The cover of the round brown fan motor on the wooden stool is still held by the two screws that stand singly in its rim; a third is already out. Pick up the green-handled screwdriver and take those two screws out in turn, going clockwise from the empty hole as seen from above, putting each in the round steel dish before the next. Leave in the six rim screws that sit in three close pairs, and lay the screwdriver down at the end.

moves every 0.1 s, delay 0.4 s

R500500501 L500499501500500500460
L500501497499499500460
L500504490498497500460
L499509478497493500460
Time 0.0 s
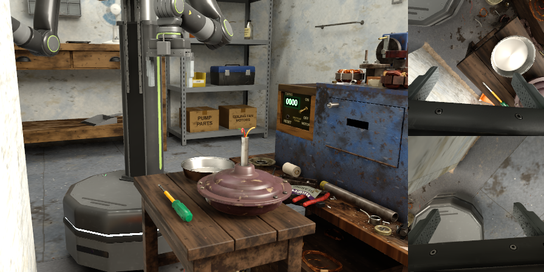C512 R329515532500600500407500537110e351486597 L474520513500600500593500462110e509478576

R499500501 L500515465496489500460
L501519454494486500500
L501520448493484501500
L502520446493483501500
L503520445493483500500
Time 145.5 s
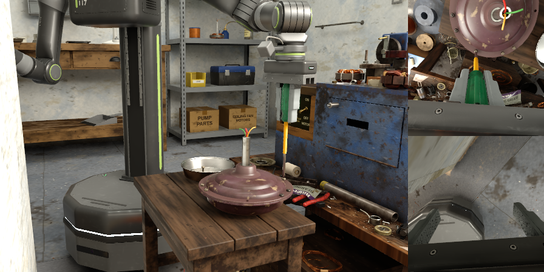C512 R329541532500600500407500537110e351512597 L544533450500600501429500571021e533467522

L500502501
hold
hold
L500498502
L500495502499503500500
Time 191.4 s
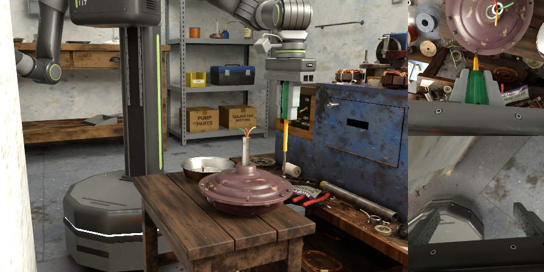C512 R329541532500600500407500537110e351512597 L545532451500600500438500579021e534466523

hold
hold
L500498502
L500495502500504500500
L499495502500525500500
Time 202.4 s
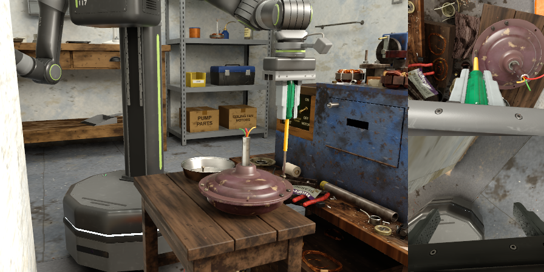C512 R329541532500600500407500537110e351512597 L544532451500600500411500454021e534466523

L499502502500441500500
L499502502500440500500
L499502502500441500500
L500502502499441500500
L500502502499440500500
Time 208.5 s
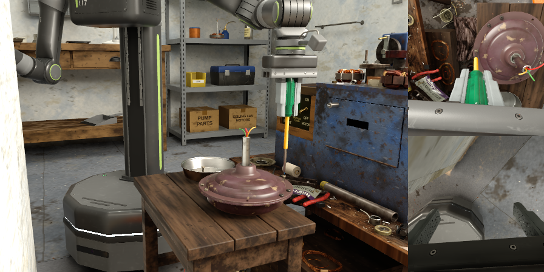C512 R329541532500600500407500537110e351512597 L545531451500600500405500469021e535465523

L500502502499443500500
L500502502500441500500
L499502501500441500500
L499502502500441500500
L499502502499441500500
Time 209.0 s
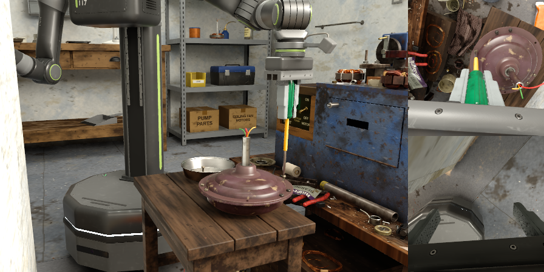C512 R329541532500600500407500537110e351512597 L545532451500600500430500429021e534466523

L499502502499440500500
L499502501500440500500
L500502501500441500500
L500502502499441500500
L500502502499440500500
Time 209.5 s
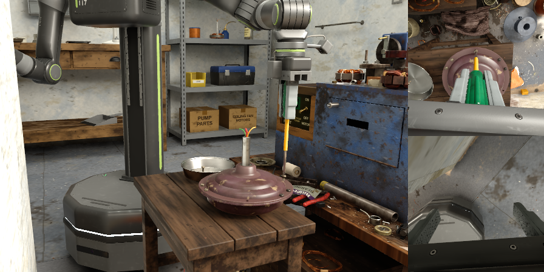C512 R329541532500600500407500537110e351512597 L544532451500600500533500406021e534466523

L499502502499440500500
L499502501499441500500
L499502501499441500500
L500502501499441500500
L500502502499441500500
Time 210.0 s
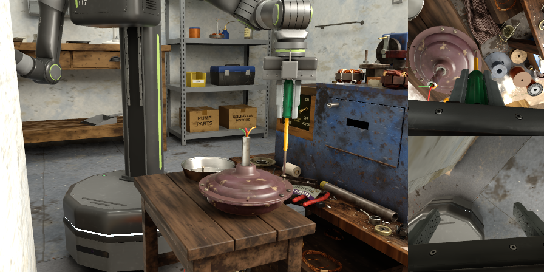C512 R329541532500600500407500537110e351512597 L545532451500600500599500489021e534466523

L500502502499440500500
L499502502499441500500
L499502501499441499500
L500502501499441500500
L500502501499440500500
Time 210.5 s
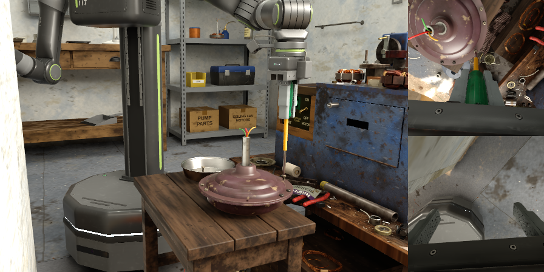C512 R329541532500600500407500537110e351512597 L544532451500600500554500584021e534466523

L500502502499440500500
L500502502499441499500
L500502502499441499500
L500502502500445500500
L500502502500465500500
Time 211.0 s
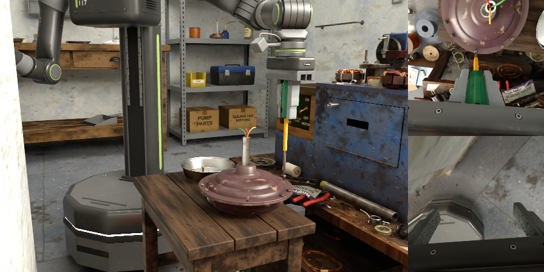C512 R329541532500600500407500537110e351512597 L544532451500600500447500585021e534466523

hold
hold
hold
L499499502
L499496502500503499500
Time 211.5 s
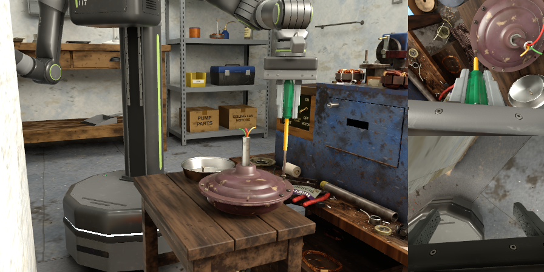C512 R329541532500600500407500537110e351512597 L545532451500600500401500516021e534466523

L500495502500524500500
L500496502500547500500
L499498501500557500500
L499498501500558500500
L499498501500558500500
L500498502500558500500
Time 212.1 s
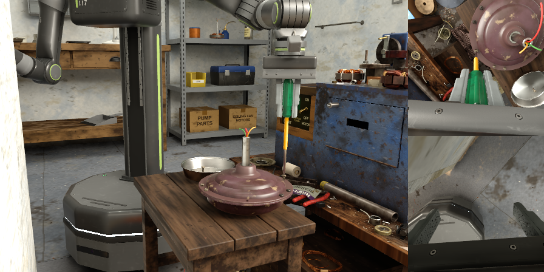C512 R329541532500600500407500537110e351512597 L544531451500600500405500531021e535465523

L500499502500558500500
L500499501500559500500
L499499501500559500500
L499498501500558500500
L499498502500558500500
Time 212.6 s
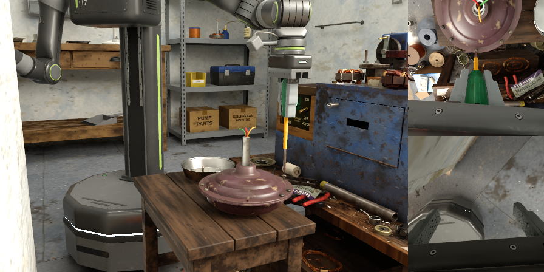C512 R329541532500600500407500537110e351512597 L544531451501600500484500599021e535465523

L500498502500559500500
L500499502500559500500
L500498501500558500500
L499498501500558500500
L499498502500558499500
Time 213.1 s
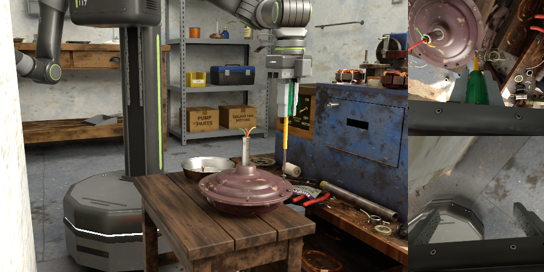C512 R329541532500600500407500537110e351512597 L544531451500600500582500558021e535465524

L499499502500559499500
L500499501500559500500
L500499501500558500500
L499498501500558500500
L499498502500559500500
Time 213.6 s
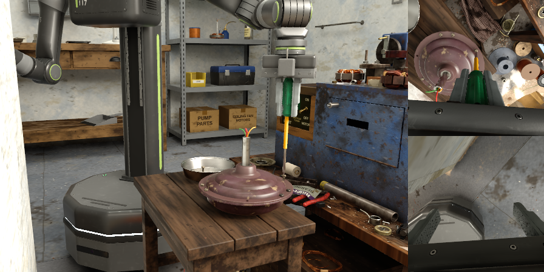C512 R329541532500600500407500537110e351512597 L544531451500600500588500452021e535465524

L500498502500559500500
L500499502499559500500
L500499501499558500500
L499498501500558500500
L499498501500555500500
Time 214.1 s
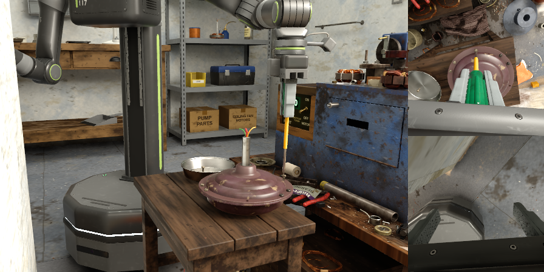C512 R329541532500600500407500537110e351512597 L544531451500600500495500400021e535465523

L499499502500534500500
L500499502
L500498501500502500500
L499498501
hold
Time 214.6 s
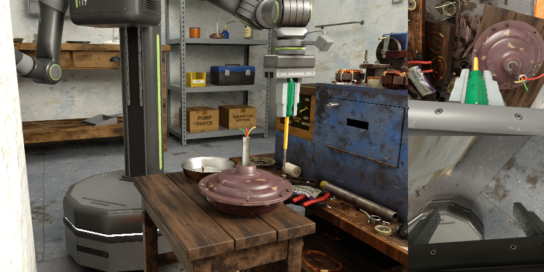C512 R329541532500600500407500537110e351512597 L544531451500600500409500459021e535465523

hold
L500502502
L500504502499496500500
L499502501499475500500
L499501501500453500500
